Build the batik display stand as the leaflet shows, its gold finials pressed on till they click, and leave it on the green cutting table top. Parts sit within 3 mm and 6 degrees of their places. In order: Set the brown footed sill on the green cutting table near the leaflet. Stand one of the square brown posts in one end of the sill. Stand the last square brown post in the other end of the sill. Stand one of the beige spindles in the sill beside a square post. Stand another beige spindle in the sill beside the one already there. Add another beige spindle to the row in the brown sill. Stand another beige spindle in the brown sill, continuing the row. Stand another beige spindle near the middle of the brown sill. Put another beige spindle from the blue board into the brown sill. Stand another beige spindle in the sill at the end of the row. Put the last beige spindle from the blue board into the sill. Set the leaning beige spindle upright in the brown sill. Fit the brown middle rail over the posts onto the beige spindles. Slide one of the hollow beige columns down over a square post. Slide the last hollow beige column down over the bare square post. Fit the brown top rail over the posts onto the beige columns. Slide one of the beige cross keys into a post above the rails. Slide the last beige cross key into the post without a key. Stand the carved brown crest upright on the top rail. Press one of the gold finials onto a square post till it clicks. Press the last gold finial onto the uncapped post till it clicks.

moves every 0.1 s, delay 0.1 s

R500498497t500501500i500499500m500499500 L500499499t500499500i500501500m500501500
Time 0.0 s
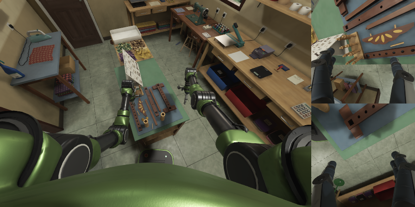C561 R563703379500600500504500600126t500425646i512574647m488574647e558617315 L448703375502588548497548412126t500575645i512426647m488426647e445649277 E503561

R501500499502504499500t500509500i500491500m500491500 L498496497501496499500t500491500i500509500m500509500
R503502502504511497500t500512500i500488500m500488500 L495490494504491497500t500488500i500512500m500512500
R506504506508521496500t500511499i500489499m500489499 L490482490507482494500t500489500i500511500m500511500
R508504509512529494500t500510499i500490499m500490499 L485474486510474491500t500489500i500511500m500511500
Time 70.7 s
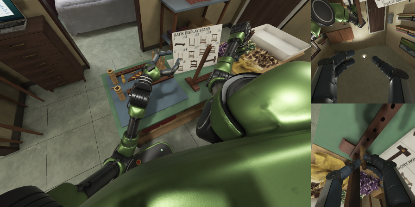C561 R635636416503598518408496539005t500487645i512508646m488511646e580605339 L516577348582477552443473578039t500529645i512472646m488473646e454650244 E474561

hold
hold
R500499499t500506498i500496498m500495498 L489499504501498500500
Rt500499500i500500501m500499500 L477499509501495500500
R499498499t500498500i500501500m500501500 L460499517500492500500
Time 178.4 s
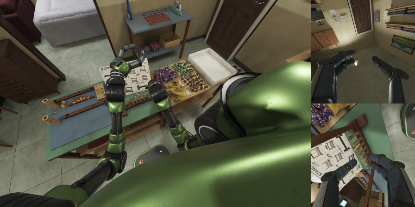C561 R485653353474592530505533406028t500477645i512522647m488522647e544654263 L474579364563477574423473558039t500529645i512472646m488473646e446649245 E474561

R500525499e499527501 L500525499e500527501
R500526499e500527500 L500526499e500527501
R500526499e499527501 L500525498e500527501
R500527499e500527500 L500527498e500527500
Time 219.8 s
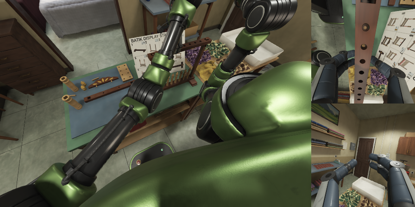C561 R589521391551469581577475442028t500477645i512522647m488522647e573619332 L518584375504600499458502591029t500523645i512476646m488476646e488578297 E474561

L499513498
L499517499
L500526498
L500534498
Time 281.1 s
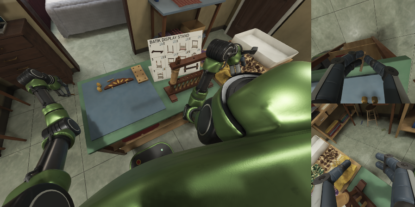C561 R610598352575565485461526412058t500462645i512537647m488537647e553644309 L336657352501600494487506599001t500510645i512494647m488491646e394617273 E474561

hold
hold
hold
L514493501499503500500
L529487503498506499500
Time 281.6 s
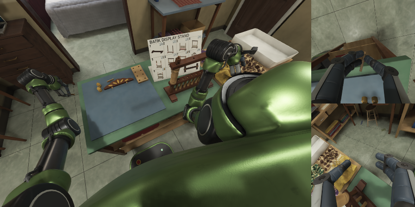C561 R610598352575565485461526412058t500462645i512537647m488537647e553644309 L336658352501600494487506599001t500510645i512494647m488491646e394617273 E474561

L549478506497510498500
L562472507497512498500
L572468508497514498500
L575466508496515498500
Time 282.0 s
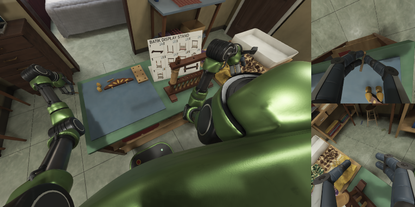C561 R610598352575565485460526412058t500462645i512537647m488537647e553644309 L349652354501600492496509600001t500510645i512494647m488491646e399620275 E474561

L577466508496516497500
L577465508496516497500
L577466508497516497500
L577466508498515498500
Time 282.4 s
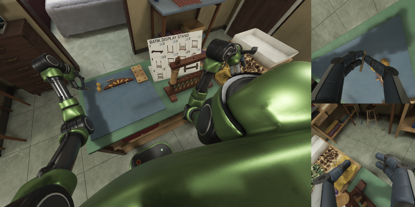C561 R610598352575565485460526412058t500462645i512537647m488537647e553644309 L373641357502599487514512598001t500510645i512494647m488491646e408622279 E474561

L576466508498515498500
L576465508499515497500
L576465509499515497500
L576466509500514497500t500486494m500513494
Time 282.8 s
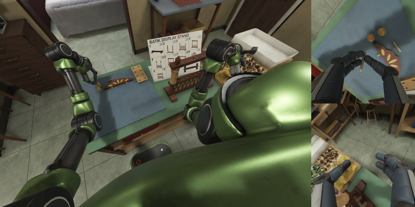C561 R610598352575565485460525412058t500462645i512537647m488537647e553644309 L398630360501599485530514594001t500510645i512494647m488491646e417621284 E474561

L576467509501513497500
L576466510503513497500
L576466510504512496500
L576466510504512497500
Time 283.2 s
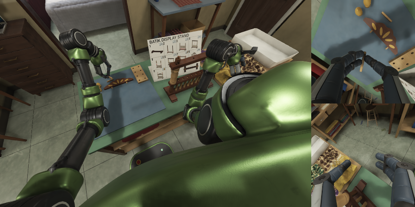C561 R610598352575565485460525412058t500462645i512537647m488537647e553644309 L423619364502599486545512588001t500511645i512494646m488491646e428617290 E474561

L576466509504512497500
L576466509504513498500
L576466508503514498500
L576466507503514499500
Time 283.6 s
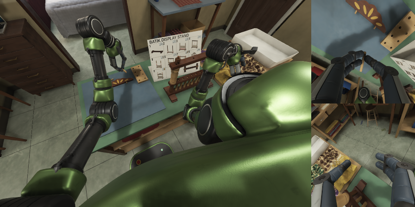C561 R609598352575565485460525412058t500462645i512537647m488537647e552644309 L448608368503599490557507582001t500511645i512494646m488491646e439611296 E474561

L576466507503514499500
L576467507504514499500
L576467507504513498500
L576468507505512497500
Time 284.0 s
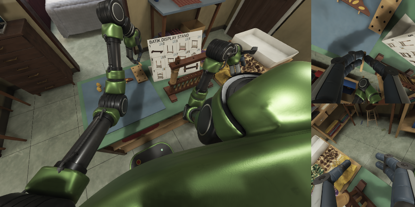C561 R609598352575565485460525412058t500462645i512537647m488537647e552644309 L473598371502600493570504572001t500511645i512494646m488491646e452601301 E474561

L577469507505511497500
L577472506506511498500
L576479501504511501500
L571488496503511504500
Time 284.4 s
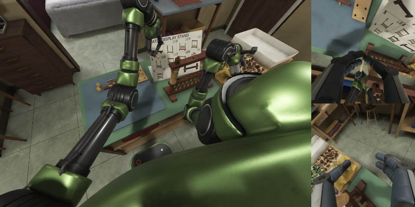C561 R609598352575565485461525412058t500462645i512537647m488537647e552644309 L498588375503600497579499562001t500511645i512494646m488491646e466590303 E474561

L553502493500509506500
L531513493499506506500
L512514495499503504500
L503509497
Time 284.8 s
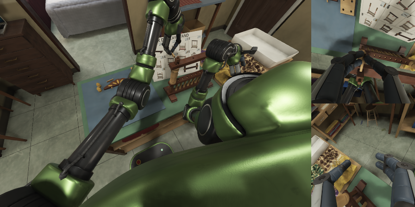C561 R609598352574565485460525412058t500462645i512537647m488537647e552644309 L517587374497600498585503553001t500511645i512494646m488491646e477582301 E474561

hold
hold
hold
hold
L499499498
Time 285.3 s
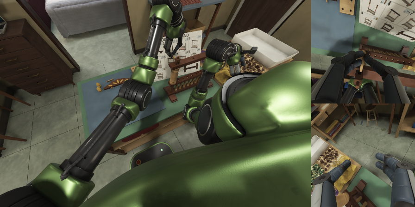C561 R609598352574565485460525412058t500462645i512537647m488537647e552644309 L518589373496600498585505552001t500511645i512494646m488491646e478583300 E474561

L499499497
L499500494
L499500492
L500500492
L501499492
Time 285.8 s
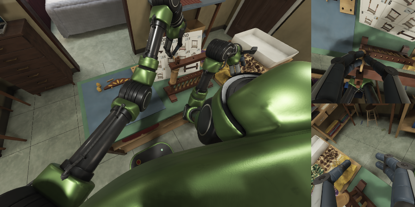C561 R609598352574565485460525412058t500462645i512537647m488537647e552644309 L518590372496600498585505552001t500511645i512494646m488491646e478584300 E474561

L502499493
L502499493
L502499493
L502499493
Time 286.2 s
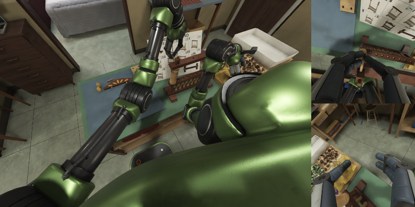C561 R609598352574565485460525412058t500462645i512537647m488537647e552644309 L519590371496600498585504552001t500511645i512494646m488491646e479586299 E474561

L502500493499500501500
L502500493
L502500493
L502499493
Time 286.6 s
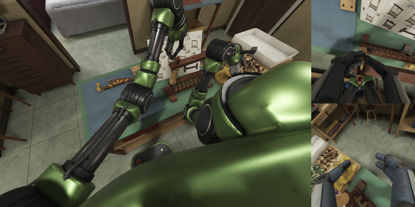C561 R609598352574565485460525412058t500462645i512537647m488537647e552644309 L519590369495600497585505552001t500511645i512494646m488491646e479586299 E474561

L502499493
L502499494499499500500
L501499495
hold
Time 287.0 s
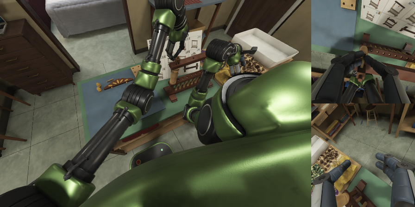C561 R609598352574565485460525412058t500462645i512537647m488537647e552644309 L520590367495600497585506552001t500511645i512494646m488491646e480587298 E474561

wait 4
L499499498
L498499498
hold
hold
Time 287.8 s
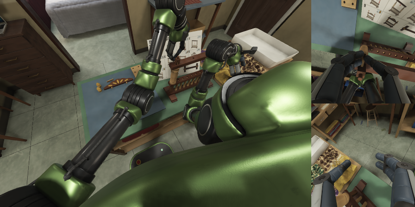C561 R609598352574565485460525412058t500462645i512537647m488537647e552644309 L520590367495600496585506553001t500511645i512494646m488491646e480587298 E474561

hold
Lt500488495m500511495
Lt500494498i500506497m500505498
Lt500501500i500499500m500499500
Lt500502500i500498500m500498500
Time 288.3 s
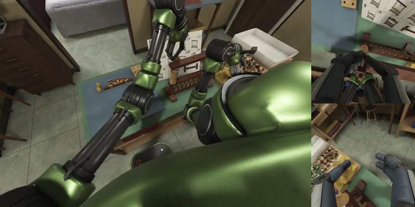C561 R609598352574565485460525412058t500462645i512537647m488537647e552644309 L520590367495600496585506553001t500511646i512494647m488491646e480587298 E474561

Lt500503500i500497500m500497500
Lt500503500i500497500m500496500
Lt500505500i500492500m500494500
hold
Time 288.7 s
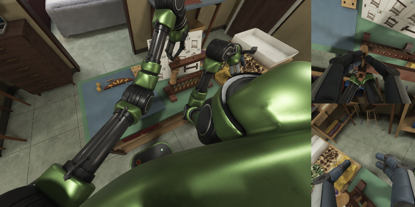C561 R609598352574565485460525412058t500462645i512537647m488537647e552644309 L520590367495600496585506553008t500514646i512490647m488488646e480587298 E474561

hold
hold
hold
hold
hold
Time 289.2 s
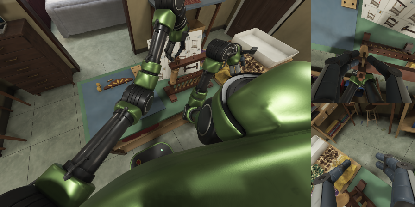C561 R609598352574565485460525412058t500462645i512537647m488537647e552644309 L520590367495600496585506553018t500518646i512483647m488483646e480587298 E474561

L496499505
L492499514
L489500523
L489500526
L496501523
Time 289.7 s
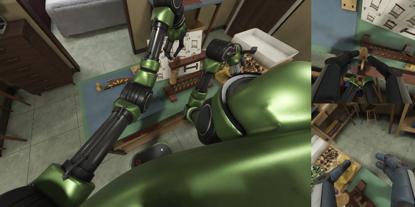C561 R609598352574565485460525412058t500462645i512537647m488537647e552644309 L518590371495600496585507553018t500518646i512483647m488483646e479585300 E474561

L505502518
L509502510
hold
hold
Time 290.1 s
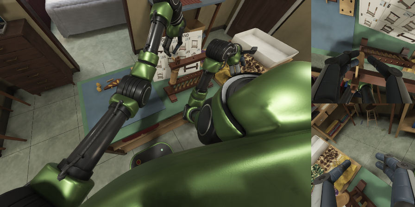C561 R609598352575565485461525412058t500462645i512537647m488537647e552644309 L519591377495600495585507553018t500518646i512483647m488483646e478578302 E474561

hold
hold
L500502497
L502505495
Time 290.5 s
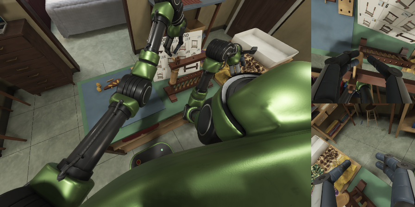C561 R609598352574565485460525412058t500462645i512537647m488537647e552644309 L519591378495600496585506553018t500518646i512483647m488483646e478577302 E474561

L504504493
L504501491
L504498490
L504497489
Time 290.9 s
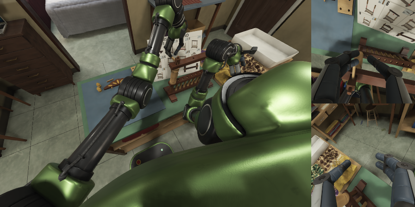C561 R609598352574565485460525412058t500462645i512537647m488537647e552644309 L520592377495600496585506553018t500518646i512483647m488483646e479579301 E474561

L504498489
L504497490
L504498492
L503498494
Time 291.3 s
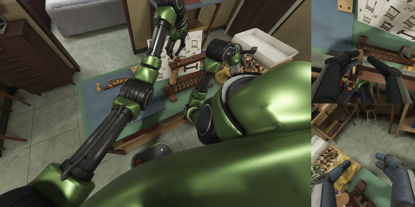C561 R609598352574565485460525412058t500462645i512537647m488537647e552644309 L522592374495600496585506553018t500518646i512483647m488483646e480582300 E474561

L501498495
L499498497
L496497500
L493497503
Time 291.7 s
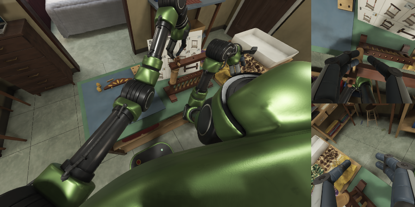C561 R609598352574565485460525412058t500462645i512537647m488537647e552644309 L523591373495600496585506553018t500518646i512483647m488483646e481582300 E474561

L490495504
L489493503
L491494501
hold
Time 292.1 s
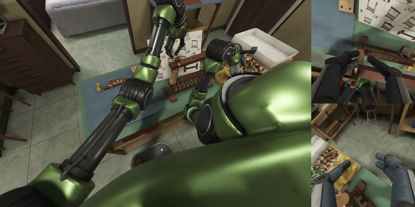C561 R609598352574565485460525412058t500462645i512537647m488537647e552644309 L520590374495600496585506553018t500518646i512483647m488483646e479581300 E474561

hold
hold
R508499491500503500500 L499488499
R517499481500506500500 L500477498
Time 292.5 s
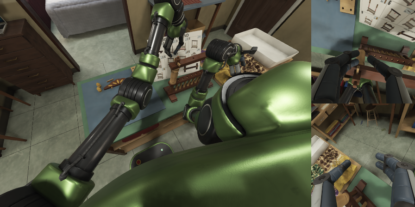C561 R609598352574565485460525412058t500462645i512537647m488537647e552644309 L519589374495600496585506553018t500518646i512483647m488483646e479580301 E474561

R529499468500511500500 L503463492500501500500
R538499459500515500500 L509457483499502500500
R544499454500517500500 L518459467497503499500
R545499453500517500500 L526467454496503497500
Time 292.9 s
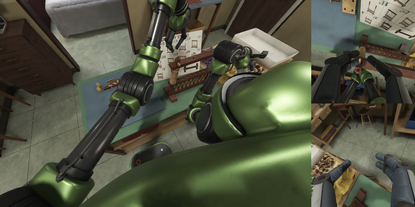C561 R619598343572565476450525417058t500462645i512537647m488537647e556644307 L521578372495600495585507552018t500518646i512483647m488483646e480574301 E474561

R538499459500514500500 L531484445497504495500
R529499468500511499500 L532503443499505495500
R516499480500507499500 L527523450503506496500
R507499490 L521536461506505498500
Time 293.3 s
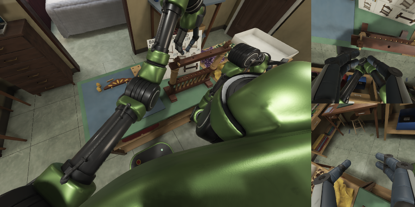C561 R631598330567565466438525426058t500462645i512537647m488537647e563643305 L531574355500600493588503547018t500518646i512483647m488483646e485577298 E474561

L512539476506504500500
L505534487
L501528494502501501500
L500523497
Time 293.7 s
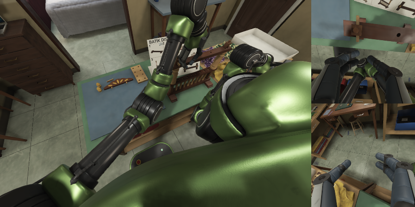C561 R632598329567565464436525427058t500462645i512537647m488537647e564644304 L535586348500600499590500544018t500518646i512483647m488483646e489593292 E474561

L500515499
hold
L499502499
hold
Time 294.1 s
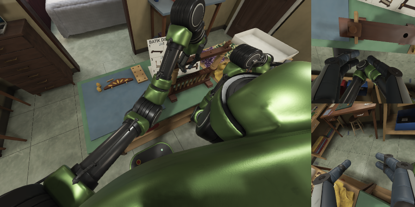C561 R632598329567565464436525427058t500462645i512537647m488537647e564644304 L535591348500600500590500544018t500518646i512483647m488483646e488598290 E474561

hold
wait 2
R492496508495494499500t500504501i500496500m500496500 L501487494500500498500
R483492519490487498500t500512501i500488500m500488500 L500473491500499497500
R471486533484477495500t500512500i500488500m500488500 L489456497503496494500
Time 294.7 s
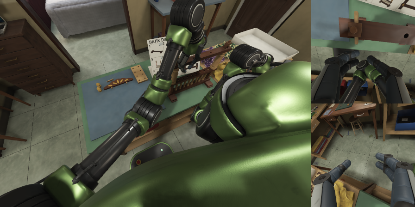C561 R632598329567564464437525426057t500463645i512537647m488537647e564644304 L535590348500600500590500544018t500518646i512483647m488483646e488598290 E474561

R463482543479471493500t500513500i500488500m500487500 L474447507506492492500
R457480549476467491500t500513500i500487500m500487500 L457443517509489491500
R454480551475465490500t500503499i500497499m500497499 L448443523511488492500
R453480551475465488500t500510496i500492497m500492497 L442445526511488494500
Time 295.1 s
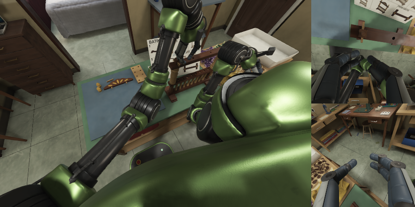C561 R621593342581553473462510408026t500479646i512522647m488522647e557643308 L529575349507600505586491549018t500518646i512483647m488483646e486592294 E474561

R453480550475465487500t500502499i500498499m500498499 L440447526511487495500
R453481549476465485500t500509498i500493499m500493499 L439448524511487496500
R453481547477465484500t500514495i500489497m500489497 L437449522510487497500
R453482545478465482500t500517492i500486495m500486495 L436449521509487498500
